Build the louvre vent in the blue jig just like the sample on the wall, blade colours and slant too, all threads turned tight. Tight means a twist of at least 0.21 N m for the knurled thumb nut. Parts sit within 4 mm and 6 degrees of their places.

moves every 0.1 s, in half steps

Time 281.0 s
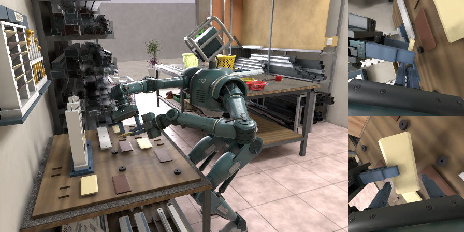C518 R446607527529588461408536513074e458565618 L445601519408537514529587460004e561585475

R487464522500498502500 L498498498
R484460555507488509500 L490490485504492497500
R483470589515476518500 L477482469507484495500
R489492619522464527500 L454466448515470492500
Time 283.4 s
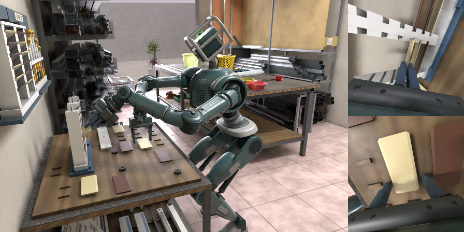C518 R453628553500600501406501466074e453564627 L402587502423558474554582520004e512581494

R500506500500500500471 L464528487
R500500500500500500500 L470524488
L479518493
L488508498
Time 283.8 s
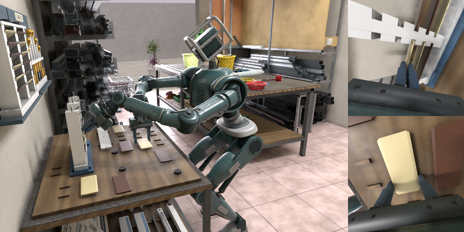C518 R453628553500600501406501466058e453565627 L396592500423558474554582519004e509582498

hold
hold
hold
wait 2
R500480500 L502500500500500500510
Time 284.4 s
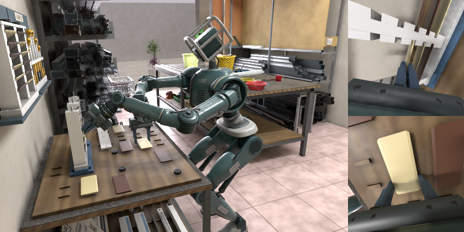C518 R453628553500600501406501466057e453565627 L395592500423558474554582519004e508582498

R498456500498502498500 L502500500500500500509
R480430501495514493500
R460416504490528485500 L504498501
R438404505484544476500 L517486506
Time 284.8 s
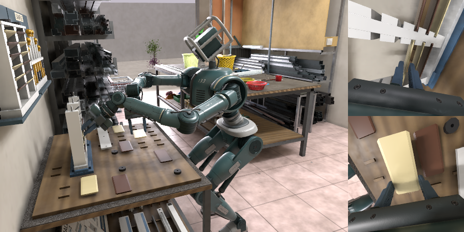C518 R448613554507600495402506479057e453560630 L396591500423558474554582519013e508582498

R424402505482552472500 L536472513500502500509
R416400504481556470500 L559454530497510505500
R422406503481554470500 L578442547493520509500
R440426503485542478500 L589436568490530514500
